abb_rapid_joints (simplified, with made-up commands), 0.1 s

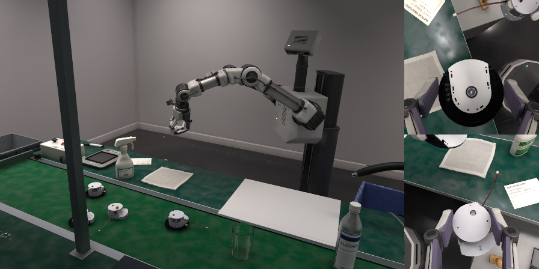R joints 119 -11 57 62 -60 -104, 725 21 171, 12 74 -67, 99 -16 0, 52. L joints 127 1 58 20 -66 -59, 710 185 198, 6 -32 -95, -78 -61 16, 88. Torso joints 518. Camera 715 1667 672, -7 -95 -31, -100 7 3
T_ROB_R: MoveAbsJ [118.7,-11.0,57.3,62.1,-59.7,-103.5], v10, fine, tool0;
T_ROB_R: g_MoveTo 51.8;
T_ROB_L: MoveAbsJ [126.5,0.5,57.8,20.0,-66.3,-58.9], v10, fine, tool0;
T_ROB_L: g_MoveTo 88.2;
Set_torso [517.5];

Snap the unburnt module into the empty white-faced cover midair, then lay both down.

T_ROB_R: MoveAbsJ [119.0,-11.0,57.2,61.8,-60.3,-103.4], v30, fine, tool0;
T_ROB_R: g_MoveTo 42.3;
T_ROB_L: MoveAbsJ [121.6,-0.5,55.4,29.1,-66.1,-76.5], v400, fine, tool0;
T_ROB_L: g_MoveTo 78.5;
